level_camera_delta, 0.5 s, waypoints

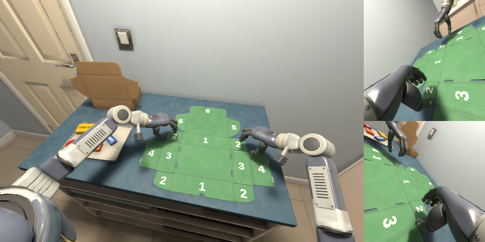R 280 540 393, -19 96 21, -53 -28 80, 49, tips 15 15 124, 21 79 125, 4 79 125, -12 80 122, -27 82 109. L -63 540 459, 26 96 12, -86 28 -42, 49, tips 15 -15 124, 21 -79 126, 4 -79 125, -12 -80 122, -27 -82 109. Base. Head 12 45. Camera 1465, 0 71 71, 100 0 0

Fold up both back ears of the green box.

R516496534528481517499t500500500i500499499r500500500l500500500 L494496528515495471499t500500500i500500500m500500501r500500500l500500500 B500500500
